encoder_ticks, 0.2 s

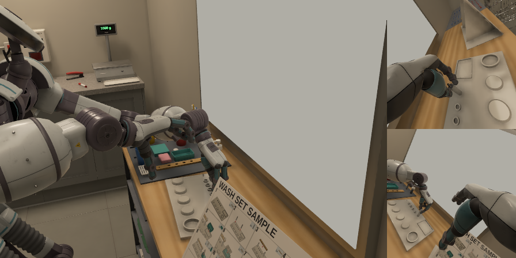R joints 117 102 -83 132 99 -30 -4, 568 -373 349, 39 25 -88, 75 46 47, 119, tips 21 -14 152, 30 130 154, 6 130 155. L joints 81 20 -58 93 57 -68 -1, 749 -119 83, 1 -3 -100, -51 86 -3, 0, tips 7 -46 153, 38 -70 155, 9 -55 87. Torso joints 436. Base. Camera 488 -1261 762, 16 92 -36, 98 -19 -5
3377,3212,1103,3547,3172,1707,1999,119,21,-14,152,30,130,154,6,130,155,2974,2275,1389,3109,2692,1270,2038,0,7,-46,153,38,-70,155,9,-55,87,436,0,0,2048

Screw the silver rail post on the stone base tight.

3377,3213,1103,3548,3172,1707,1999,119,21,-14,152,30,130,154,6,130,155,2973,2275,1389,3109,2692,1270,2038,5,14,-39,153,32,-78,155,9,-55,86,436,0,0,2048
